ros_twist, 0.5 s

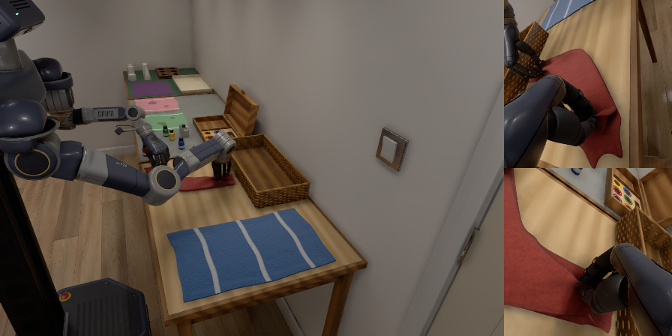R 596 83 797, 0 0 -100, 22 98 0, 0, tips 16 43 122, 21 58 125, 4 57 124, -12 53 122, -27 55 109. L 379 233 798, 2 -3 -100, -50 87 -4, 0, tips 16 -42 122, 20 -57 125, 4 -56 124, -12 -52 122, -27 -54 109. Base. Camera 280 -1014 1507, 34 80 -50, 93 -37 4

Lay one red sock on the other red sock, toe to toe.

right_twist: {linear: {x: 0.002, y: 0.014, z: 0.000}, angular: {x: 0.00, y: 0.00, z: 0.00}}
right_gripper: {position: 0.026}
right_thumb: {thumb_x: -0.003, thumb_y: -0.053, thumb_z: 0.012}
right_index: {index_x: 0.001, index_y: 0.032, index_z: 0.004}
right_middle: {middle_x: 0.000, middle_y: 0.021, middle_z: 0.003}
right_ring: {ring_x: 0.000, ring_y: 0.026, ring_z: -0.001}
right_little: {little_x: 0.000, little_y: 0.026, little_z: 0.000}
left_twist: {linear: {x: -0.007, y: 0.010, z: 0.000}, angular: {x: 0.00, y: 0.00, z: 0.00}}
left_gripper: {position: 0.025}
left_thumb: {thumb_x: -0.003, thumb_y: 0.045, thumb_z: 0.010}
left_index: {index_x: 0.002, index_y: -0.036, index_z: 0.007}
left_middle: {middle_x: 0.000, middle_y: -0.026, middle_z: 0.005}
left_ring: {ring_x: 0.000, ring_y: -0.026, ring_z: 0.000}
left_little: {little_x: 0.000, little_y: -0.026, little_z: 0.000}
cmd_vel: {linear: {x: 0.000, y: 0.000}, angular: {z: 0.000}}
